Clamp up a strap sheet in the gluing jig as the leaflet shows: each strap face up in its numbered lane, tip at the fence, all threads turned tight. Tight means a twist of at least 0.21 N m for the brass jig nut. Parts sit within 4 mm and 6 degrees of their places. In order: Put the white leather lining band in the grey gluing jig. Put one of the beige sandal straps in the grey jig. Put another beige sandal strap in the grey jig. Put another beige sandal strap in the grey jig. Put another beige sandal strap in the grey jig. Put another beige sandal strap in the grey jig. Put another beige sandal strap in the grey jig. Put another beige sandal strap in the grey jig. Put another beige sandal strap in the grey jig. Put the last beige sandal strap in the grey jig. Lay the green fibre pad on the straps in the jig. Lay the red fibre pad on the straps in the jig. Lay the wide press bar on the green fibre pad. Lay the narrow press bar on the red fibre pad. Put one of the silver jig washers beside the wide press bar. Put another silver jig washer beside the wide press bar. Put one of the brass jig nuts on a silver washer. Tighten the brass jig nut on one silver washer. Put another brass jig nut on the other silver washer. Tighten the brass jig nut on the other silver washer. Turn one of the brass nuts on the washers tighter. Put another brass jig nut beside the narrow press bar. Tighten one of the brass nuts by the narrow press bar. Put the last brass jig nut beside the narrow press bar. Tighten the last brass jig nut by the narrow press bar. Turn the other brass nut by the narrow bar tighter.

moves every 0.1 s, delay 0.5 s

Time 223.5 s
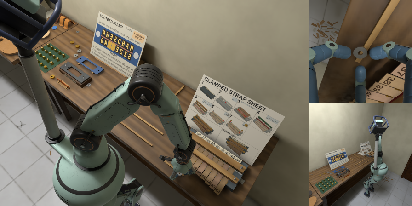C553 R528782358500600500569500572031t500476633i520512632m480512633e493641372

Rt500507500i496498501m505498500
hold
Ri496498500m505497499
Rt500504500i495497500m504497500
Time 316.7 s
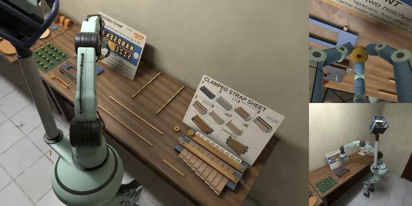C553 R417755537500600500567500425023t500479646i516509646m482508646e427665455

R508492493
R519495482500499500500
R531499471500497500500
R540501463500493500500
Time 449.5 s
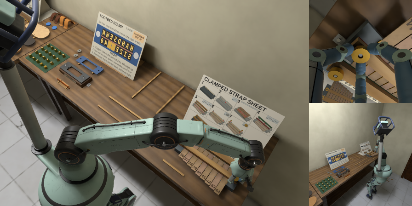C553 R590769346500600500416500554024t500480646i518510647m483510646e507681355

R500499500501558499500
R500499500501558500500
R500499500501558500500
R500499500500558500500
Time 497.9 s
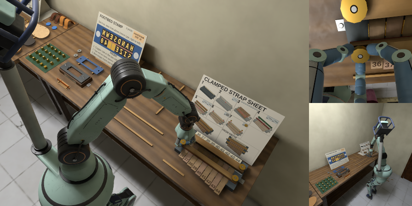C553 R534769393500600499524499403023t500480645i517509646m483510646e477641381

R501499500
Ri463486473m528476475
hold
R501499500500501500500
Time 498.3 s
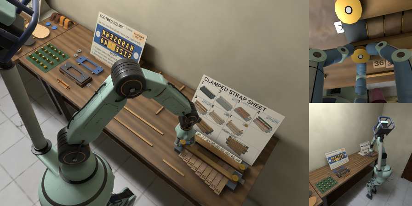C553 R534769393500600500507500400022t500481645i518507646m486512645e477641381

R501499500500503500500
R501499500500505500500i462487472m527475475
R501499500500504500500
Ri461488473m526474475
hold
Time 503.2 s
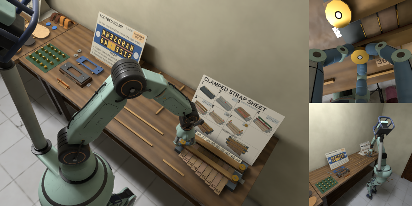C553 R534769393500600500498500400027t500479646i518509646m481514646e477641381

hold
hold
hold
R500493500t500488500i510506500m490506500
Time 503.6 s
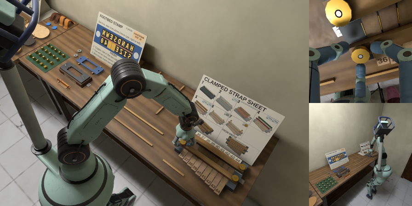C553 R534769393500600500497500400042t500471646i525514646m475515647e477641381

R500484500t500479500i522513499m481511500
R500477500i518510500
R499471499i511506499m489506499
R495461494t500496500i503501500
R489454487
R481456478t500499500
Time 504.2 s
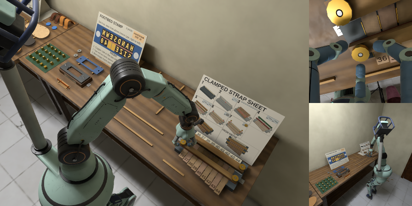C553 R534766393500600500497500400061t500461647i533520647m467519647e475640381

R476463472
R479474475i499500500
R486484483
R493493492499500501500
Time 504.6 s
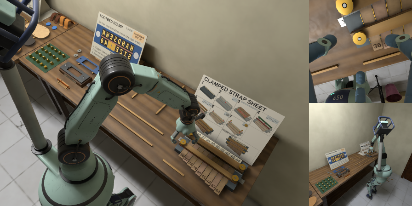C553 R532750390500600500497500400085t500450647i544525647m457525646e465632377

hold
hold
hold
hold
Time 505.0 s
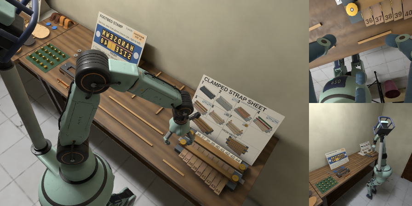C553 R523737380500600501497501400085t500449647i544525647m457525646e452625372

hold
hold
hold
hold
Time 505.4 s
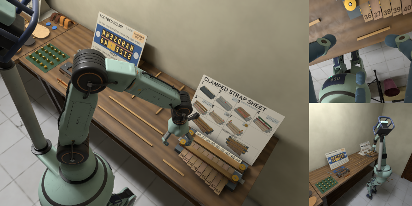C553 R523737379500600500497500400085t500449647i544525647m457525646e451624372

hold
hold
hold
hold
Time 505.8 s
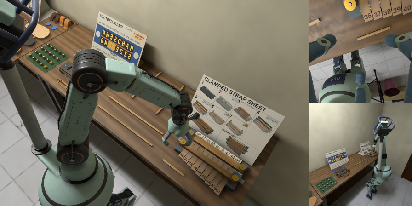C553 R523737379500600500497500400085t500449647i544525647m457525646e451624372

hold
hold
hold
hold
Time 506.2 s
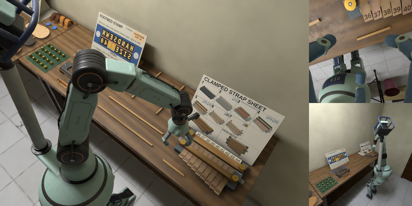C553 R523737379500600500497500400085t500449647i544525647m457525646e451624372

done
